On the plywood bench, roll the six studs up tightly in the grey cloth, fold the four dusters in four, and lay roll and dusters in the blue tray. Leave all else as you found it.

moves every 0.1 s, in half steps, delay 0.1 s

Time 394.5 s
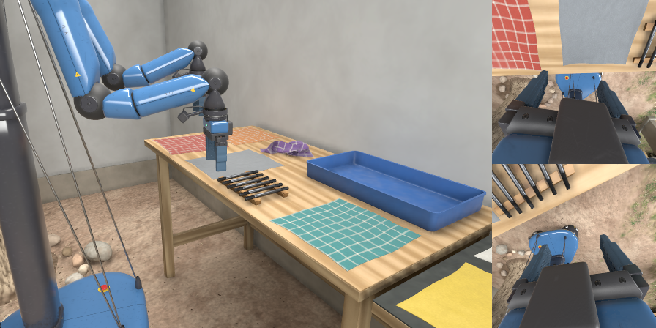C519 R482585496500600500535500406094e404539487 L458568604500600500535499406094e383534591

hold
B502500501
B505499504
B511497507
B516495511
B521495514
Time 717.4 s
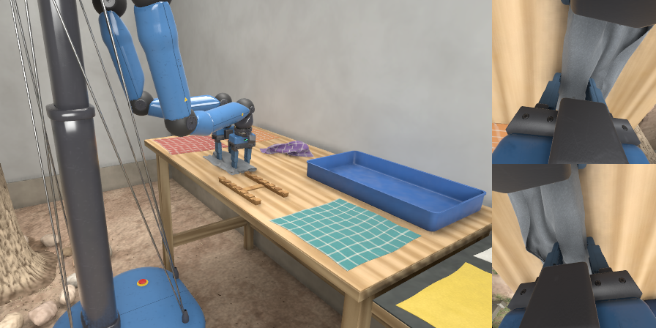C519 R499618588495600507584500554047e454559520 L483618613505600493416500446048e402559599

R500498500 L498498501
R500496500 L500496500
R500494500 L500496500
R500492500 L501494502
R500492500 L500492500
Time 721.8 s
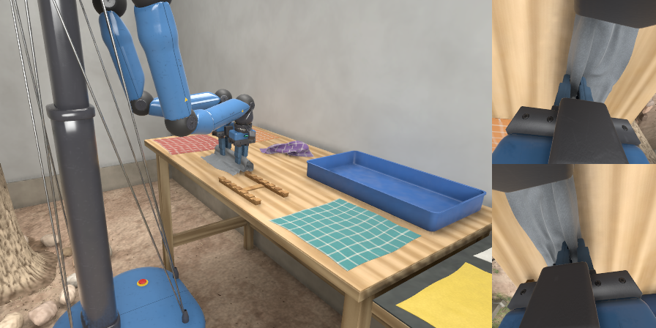C519 R499614588495600507584500555016e454559520 L483614613505600493416500446016e402559599

R502492499 L498492501
R502488499 L500490500
R502488499 L500488500
R500490500 L498488501
R500490500 L498490501
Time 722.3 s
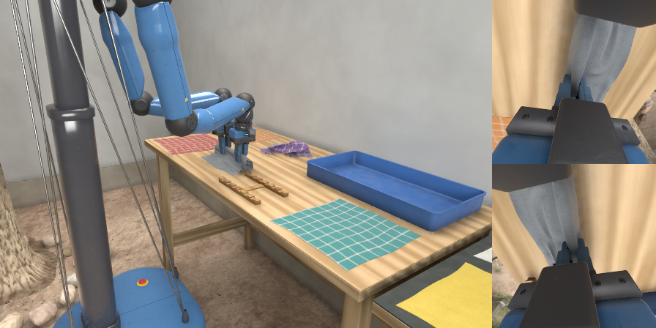C519 R499613588495600507584501555015e454559520 L483613613505600492416500445015e402559599

hold
R502492499 L500494500
hold
hold
hold
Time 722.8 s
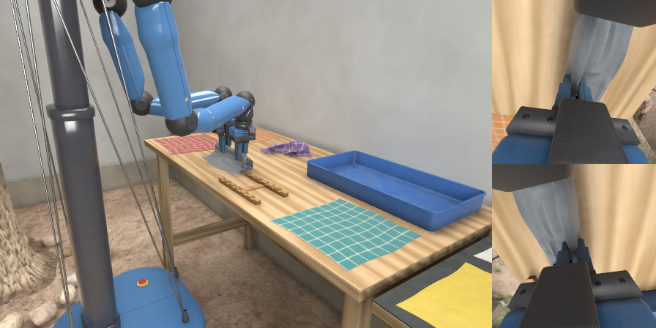C519 R499611588495600507584501555015e454558521 L483612613505600492416500445015e402559599

hold
hold
hold
hold
hold
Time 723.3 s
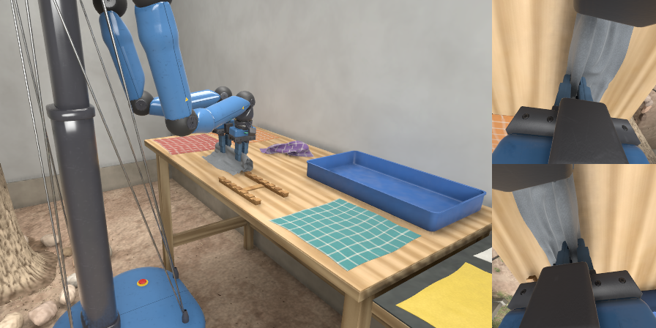C519 R499611588495600507584501555015e454558521 L483612613505600492416500445015e402559599

hold
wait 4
R500494500 L498494501
R500492500 L498490501
R502490499 L500488500
R503488501502502499500 L500488500
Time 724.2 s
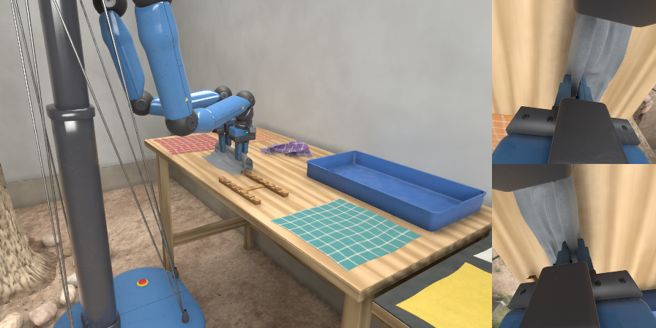C519 R499611588495600507584501555015e454558521 L483611614505600493416500445015e403559599

R503486501 L501486502502500499500
R503484501501500497500 L501486502
R503484501 L501486502
R503484503 L503484501
R505484502 L503484503502500499500
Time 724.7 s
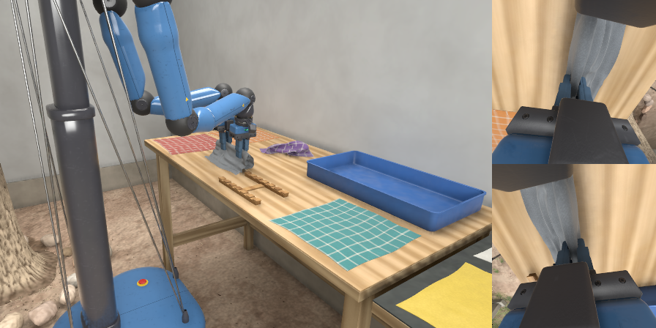C519 R500608589496600508584499555015e454558521 L484608614505600493416501445015e403559599

R505484502 L503486503501500497500
R505486502501500497500 L503486503
R506484504 L504486505
R509484505 L507484506502500499500
R511484506501502497500 L510484507
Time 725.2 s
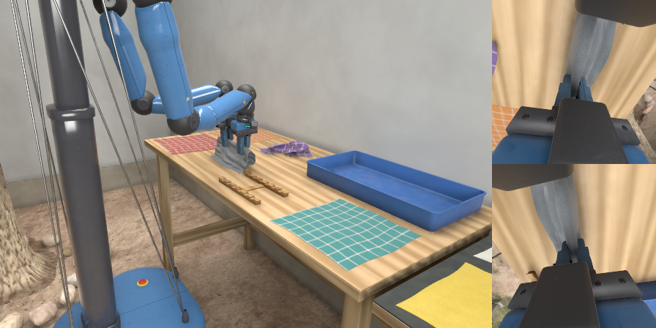C519 R501605590497600508584498555015e455558522 L485605615506600494416502445015e405558600

R514484507 L513484510
R516484511 L515484509501500497500
R517484510501500497500 L516484511
R517482510 L516484512501500497500
R518482512501502497500 L516482512
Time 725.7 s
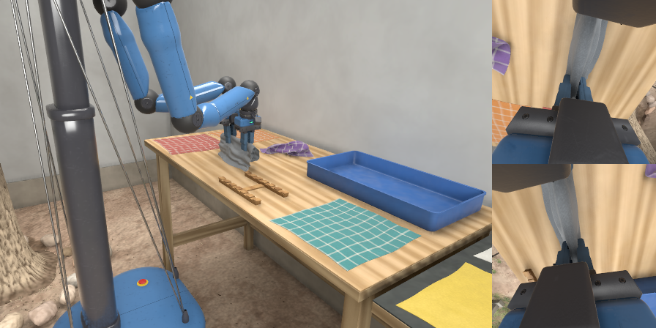C519 R505602592498600509584496555015e458557525 L489601618508600495416504445015e408557601

R518484512 L516482512504500498500
R520484511501500497500 L518484512
R520484511 L518484512501500497500
R518484512501502497500 L516482512501500497500
R517482510501502497500 L516482511
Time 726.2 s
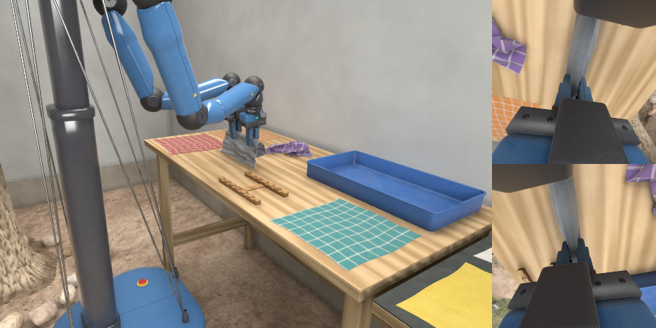C519 R511598596500599510584495555015e462555529 L495598621510599496417506445015e413555602

R517484510 L516484511502500499500
R517486510501500497500 L516486511
R515488509 L513488510501500497500
R512488508502502499500 L510488509
R510490507502502499500 L510490507502500499500
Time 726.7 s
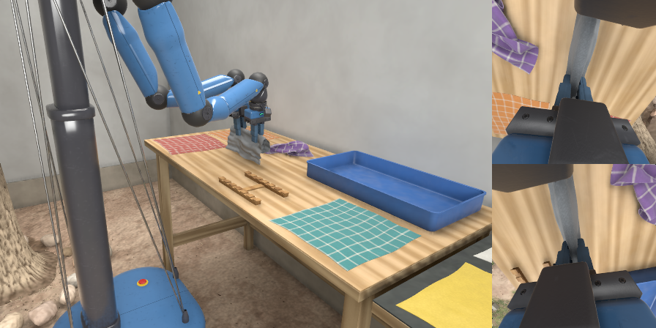C519 R515595599501599511584493554015e465553532 L499595624511599497417507445015e417554604

R509490505 L507490506
R505492502 L503492503
hold
R500496500
hold
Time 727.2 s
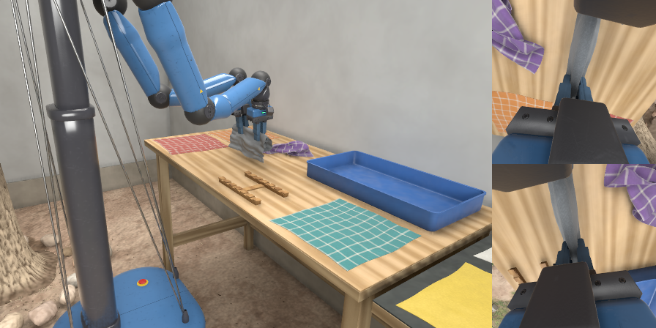C519 R518594600502599512584492554015e466552533 L501594625512599497417508445015e420553605

hold
hold
hold
hold
hold
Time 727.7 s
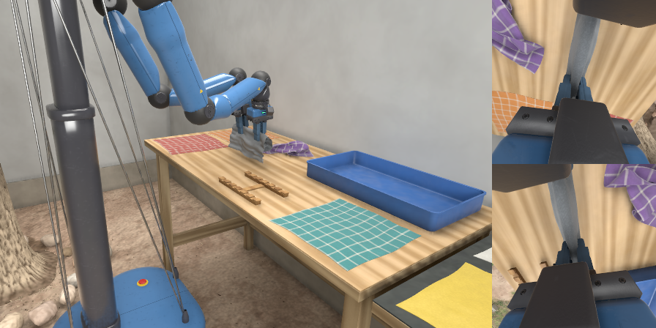C519 R518594600502599512584492554015e466552533 L501594626512599498417508445015e419553605

hold
hold
hold
hold
hold
B500497500
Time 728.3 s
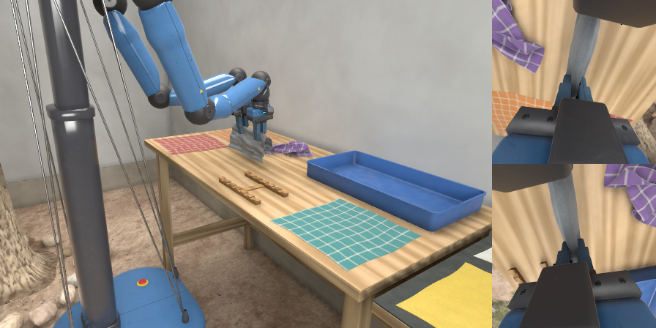C519 R518594600502599512584492554015e466552533 L501594625512599498417508445015e419553605

B500488500
B500474500
B500462500
B500454500
L504496489 B500450499
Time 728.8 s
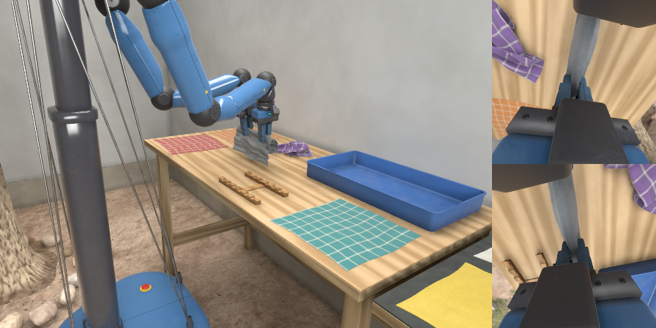C519 R524594591502599511584492554015e472552525 L508594616512599497417508445015e425553596

B500452499
B500460500
B500471501
B500484500
hold
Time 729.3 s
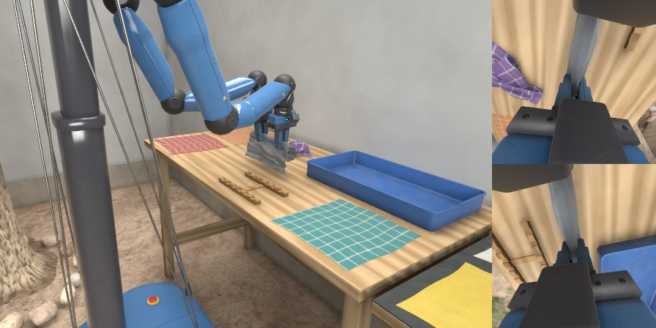C519 R537594570501599512584492554015e485552505 L521594596511599498417508445015e438553576

hold
hold
hold
hold
hold
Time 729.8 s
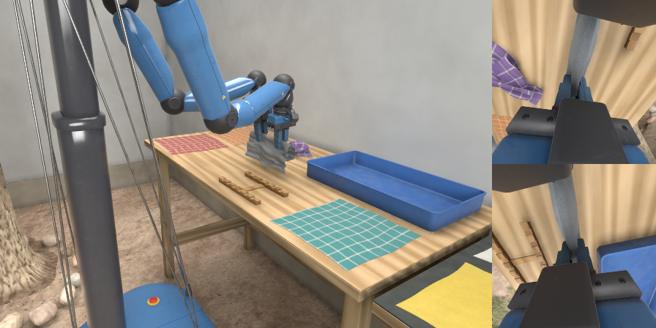C519 R536594571502599512584492554015e485552504 L520594596512599497417508445015e438553576

hold
hold
hold
R501498502500500500500 L501498502
R505502502499500503500 L505502502499500503500
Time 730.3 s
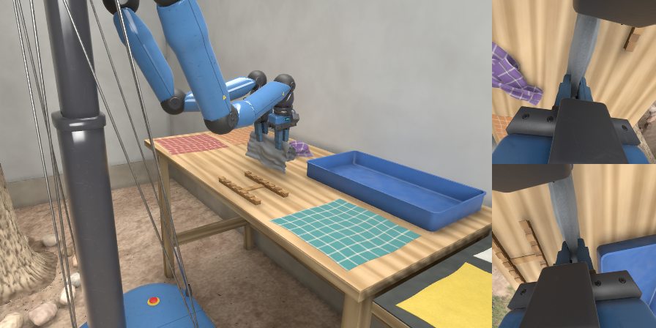C519 R537594571502599512584492554015e485552504 L520594596512599497417508445015e438553575

R508504503 L508504503
R508506503499500503500 L508506503499500503500
R506506504497500503500 L506508504497500503500
R504506505 L504508505
R503506503498502501500 L503506503499500503500
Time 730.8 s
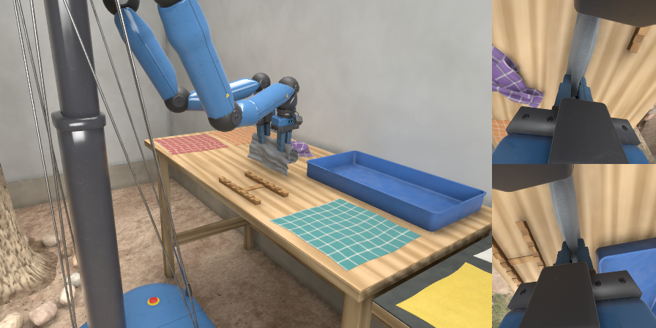C519 R539596572499599510584496555015e488551506 L523597597509600496417505445015e441551577

R503506501499500503500 L501506502499500503500
R499504498499500503500 L499506498499500503500
R496504495 L496506495499500503500
R491504495499500503500 L491504495499500503500
R489504494497500503500 L486504493499500503500
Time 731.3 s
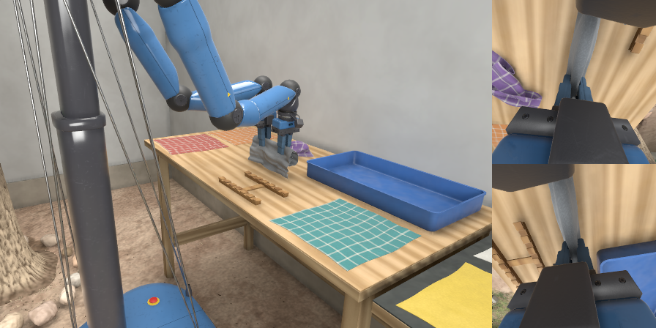C519 R539599572497600509584498554015e489550507 L523599597506600494416502445015e443550577

R485504491 L485504491
R484504489498500501500 L484504489499500503500
R484504489 L484504489
R484504489 L484504489
R485504491 L485504491
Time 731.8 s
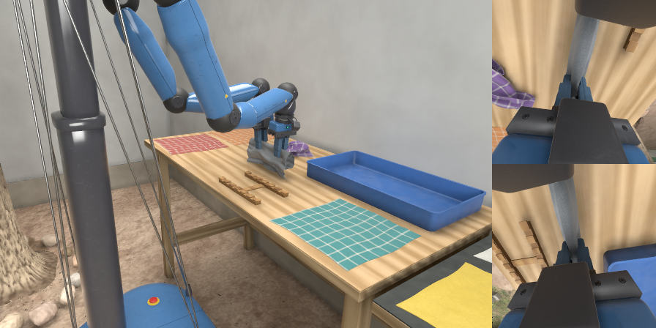C519 R535602570495600507584500555015e487551505 L519602595504600493416500445015e441552576

R485504491 L485506491
R484506489 L485506491
R484508489 L484508489
R484506489 L484508489
R484506489 L484506489
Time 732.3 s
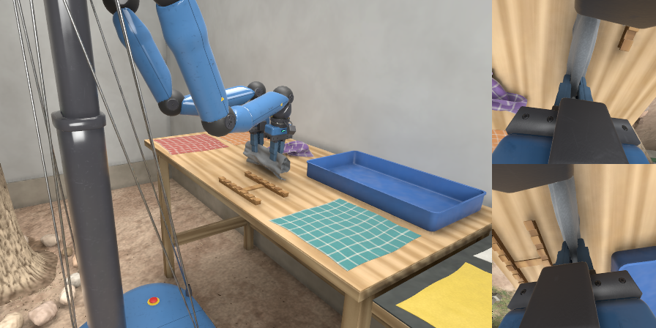C519 R531604567495600507584501555015e484553502 L515604593504600493416500445015e436554575

R485506491 L485506491
R485506491 L485506491
R488504492 L488504492
R488504492 L488504492
R487504490 L487506490
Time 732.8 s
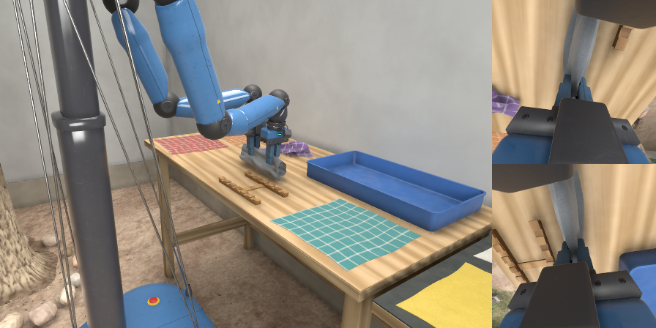C519 R528607565495600507584500555015e481555499 L512607590505600493416500445015e432555573

R487504490 L487506490
R488504492 L488504492
R489504494 L489504494
R489502494 L489504494
R490502493 L490502493
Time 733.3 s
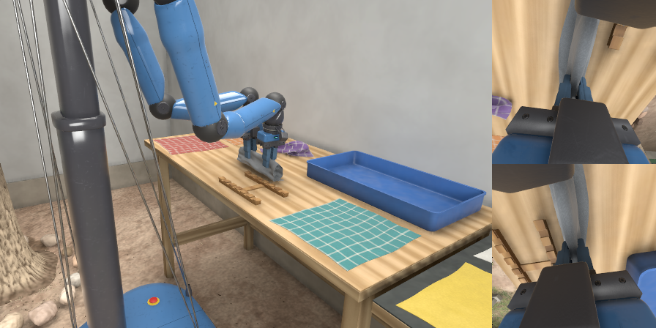C519 R525609563495600507584500555015e478556497 L509609588504600493416500445015e429557572

R493500494 L493500494
R495500498 L494500496
R497498499
hold
hold
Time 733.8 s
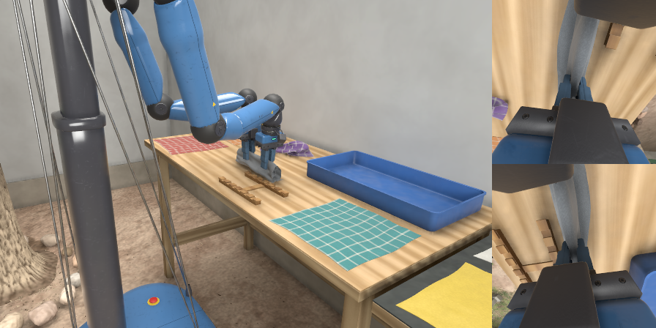C519 R523610562495600507584500555015e477557495 L507610587505600493416500445015e427557571

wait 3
R499494498
L499496498
hold
L497496499
hold
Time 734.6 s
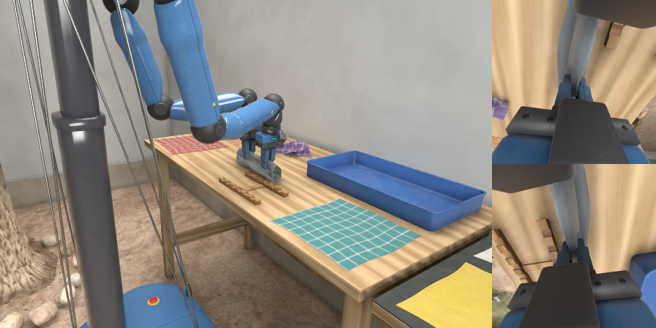C519 R523610562495600507584500555015e477557495 L507610587505600493416500445015e427557571

hold
R497498499 L497498499
R497500499 L497500499
R499502498 L499502498
R499502498499500503500 L499502498498502501500
R497502499 L499502498
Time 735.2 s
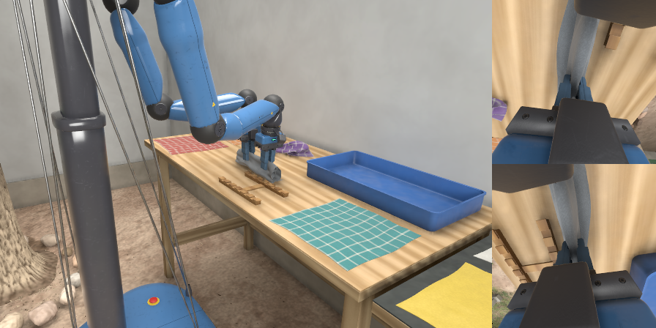C519 R523611562495600507584501555015e477557495 L507611587504600493416500445015e427557571

R498500501 L498502501501500502500
R498502501 L497500499501500502500
R500502500499500503500 L499500498499500503500
R500500500497500503500 L499500498497500503500
R500498500497500503500 L500498500497502503500
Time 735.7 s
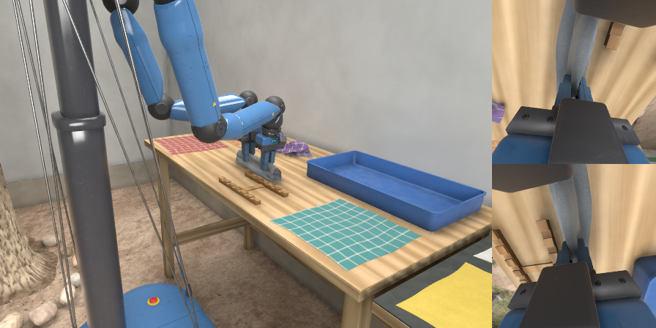C519 R523612562492600506584503555015e478557496 L507612587503600492416498445015e428557572

R501498502496500506500 L501498502496502506500
R503500501493500510500 L503496501495502509500
R503500503492500512500 L503496501494502511500
R503500503492500512500 L503498503493500514500
R505498502492498512500 L505498502491500515500
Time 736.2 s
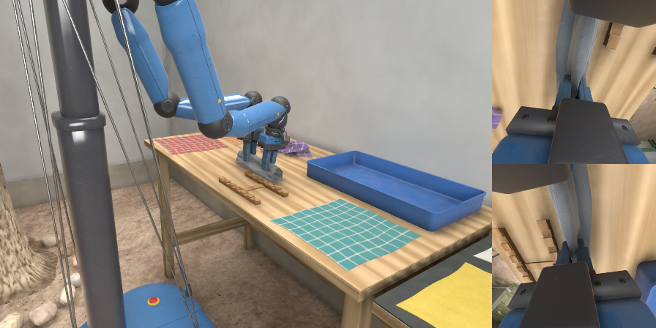C519 R524612562484599500583513554015e482555500 L508612588495599487417488446015e433555573

R506498504491498515500 L505496502489502516500
R504500505489498516500 L505496502489502516500
R504500505491498515500 L506498504489502516500
R504498505491498515500 L506498504489502516500
R506498504491498515500 L505496502491502515500
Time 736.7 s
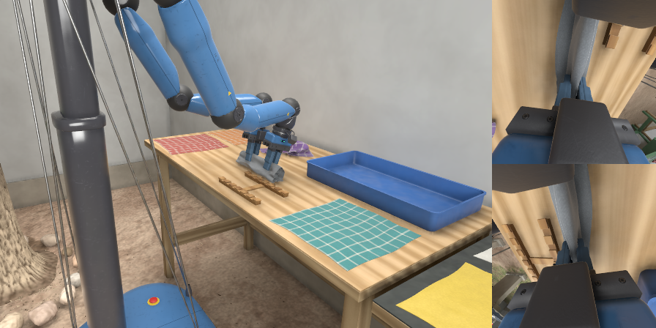C519 R525612563470595491580530553015e490549508 L509613589480595477419470449015e444550578

R506498504493498514500 L505496502493502514500
R503498503493498514500 L503496503492502512500
R501498502494498511500 L503496501491502510500
R501496502497498508500 L503498501494502507500
R501496502 L500496500497502503500
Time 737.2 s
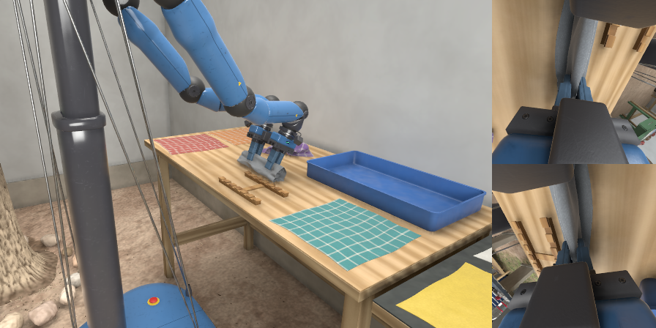C519 R526613564459590484575544550015e498542516 L510613589469590470423457452015e454543582

L500496500
R500496500500498500500
hold
hold
hold
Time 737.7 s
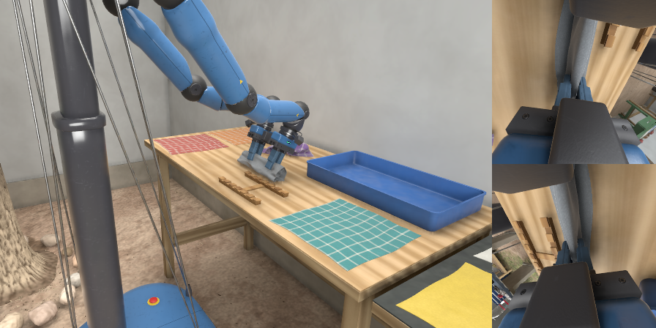C519 R527613564458589483575545550015e499540517 L511613589468590469424456452015e456541583

hold
hold
hold
hold
hold
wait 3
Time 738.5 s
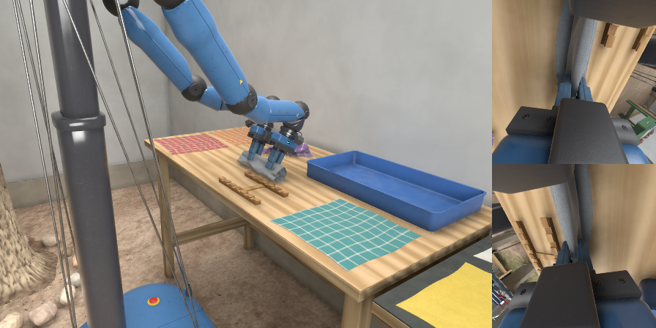C519 R527613564458589483575545550015e499540517 L511613589468590469424456452015e456542583

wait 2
R500498500501498502500 L500498500499502503500
R503500501499498503500 L503498501
R503500503498498505500 L505500502497502503500
R504500505498498505500 L506500504495502504500
R507502506498498505500 L506500504497502503500
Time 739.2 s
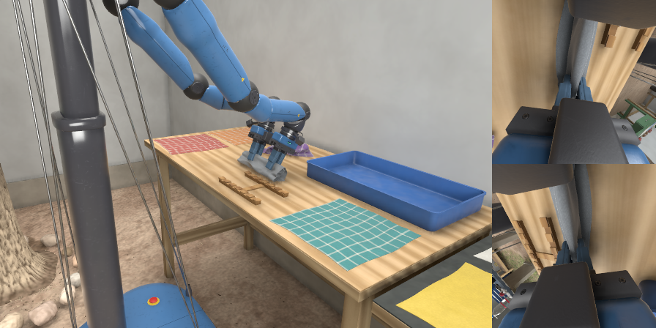C519 R527613565456588482573547549015e501538519 L511613590466589468425454453015e458539584

R506502504500498504500 L506502504498502505500
R503502503499498503500 L505502502497502503500
R503502503499498503500 L503500501498502501500
hold
hold
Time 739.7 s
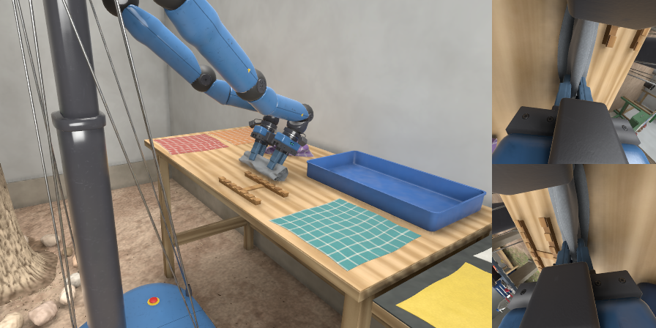C519 R528613565453586479571551548015e507530524 L512613591463586466426450454015e464533586

hold
hold
R500504500502498499510 L500500500498502501509
hold
R501502502503498501504 L501504502500502500510
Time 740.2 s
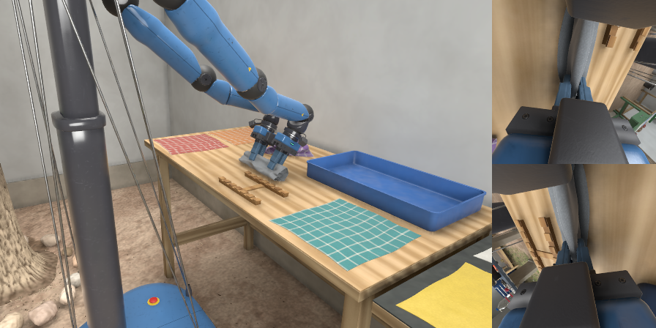C519 R528614565453586479571551548015e507530524 L512613591462586466427450454015e465533586

L503502501499502498503
R502498499500500500500 L503496501
R499498498 L500496500500500500500
L497498499500500500497
L497502499
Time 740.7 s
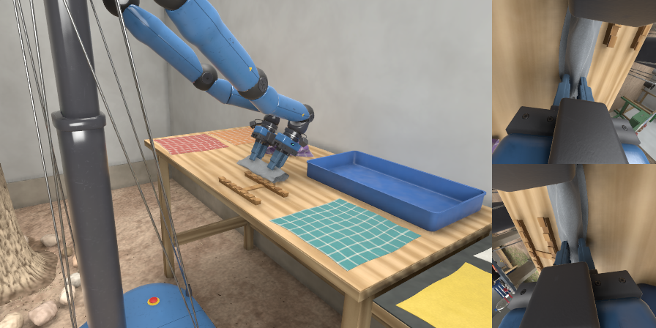C519 R529614566453586479571551549019e507530524 L513614591463586466426450455018e465532587

hold
hold
L500500500
hold
L499500498500500500503
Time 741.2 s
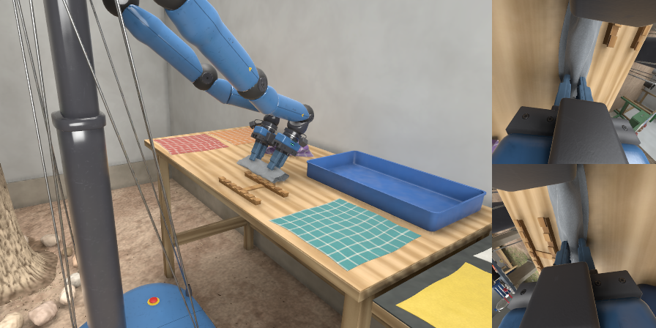C519 R529614566453586479571551549019e507530524 L513614591463586465426450455016e465532587

hold
hold
hold
hold
L500500500500500500497
hold
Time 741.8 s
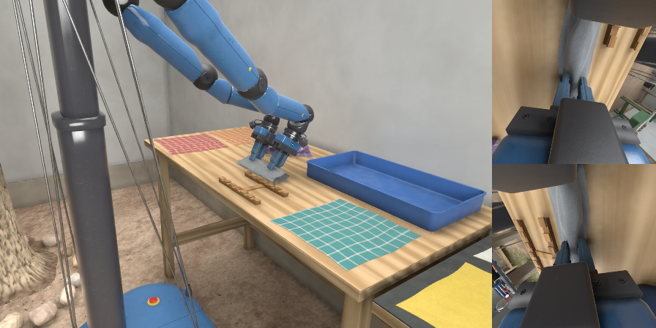C519 R529614566453586479571551549019e507530524 L513614591462586465426450455019e465532587

L500498500
L500498500502500499509
hold
L500500500500500500500
L500500500
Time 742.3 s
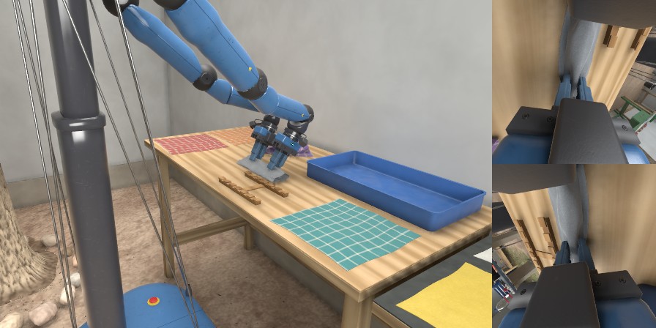C519 R529614566453586479571551549019e507530524 L513614591463586466426450455017e465532586

hold
hold
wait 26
R500500500500500500503 L500498500500500500503
R501498502
R503498501500500500506 L501498502500500500507
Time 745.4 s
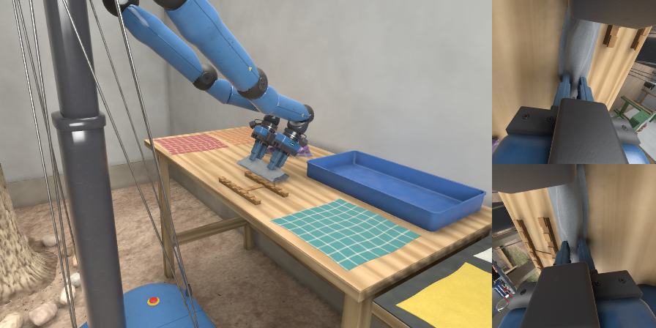C519 R529614566453586479571551549019e507530525 L513614591463586466426450455018e465532587

R503498501 L503498501
R503498501500500500507 L503498501500500500508
R503498503 L503498501
R503498503501500497505 L503498503501500497505
R503496503 L503498503
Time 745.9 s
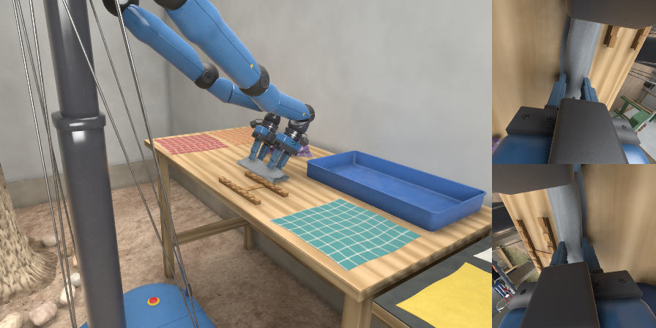C519 R530613566453586480571550549035e508528526 L514613591463586466426450455035e466531587

R501498502501500497506 L503498501501500497505
R503498503503500497500 L503498503503500497500
R503498501503500497504 L503498503503500497505
R503496501 L503496501
R503496501503500497503 L503496501503500497500
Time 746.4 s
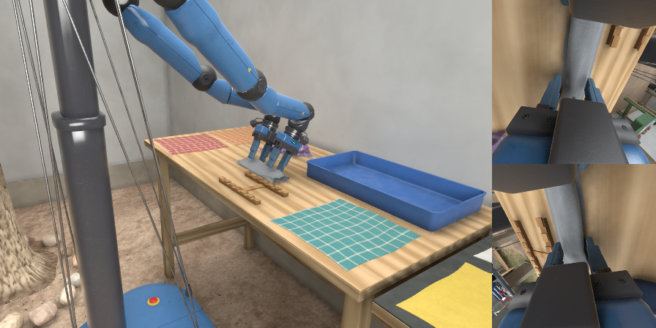C519 R531613567456588481573547550045e506531524 L515613592465588468425453454045e464533586

R503498503 L503496503503500497500
R503498501503500497500 L503496501503500497505
R503492503504500494500 L503494503504498494500
R503492501503500492504 L503492501505498491500
R501488502505500491500 L503488501507500490500
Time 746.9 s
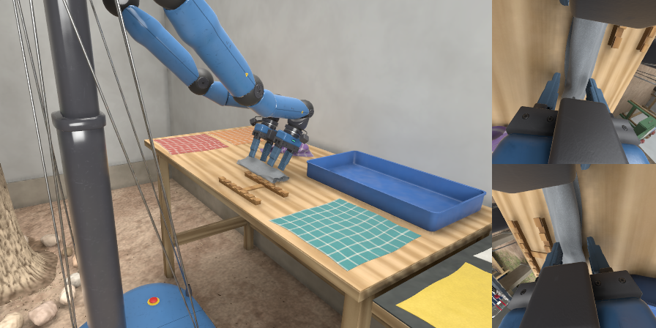C519 R532612568460590484575543551052e504534521 L516612593470590470423458452050e461536585

R501484502509502490500 L500486500507500490503
R502484499510502487500 L501484502508500488500
R502482499509500485500 L501482502510500487500
R501482502508500488500 L502482499508500488500
R501484502508500488503 L502482499508500488500
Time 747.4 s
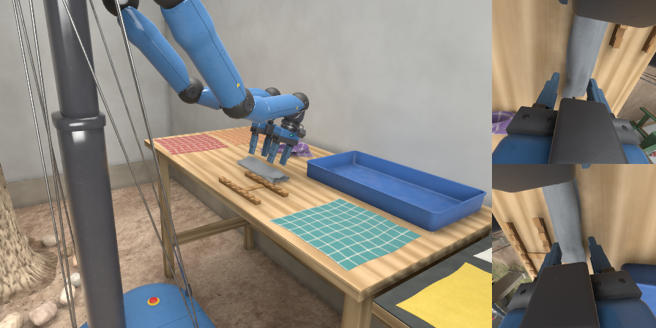C519 R532607568470595491579530553052e497543515 L516607593480595477419471449053e453544582

R500486500507500490500 L501486502506498489500
R500488500504500494500 L500488500505498491500
R500494500503500497500
R500498500 L500498500
hold
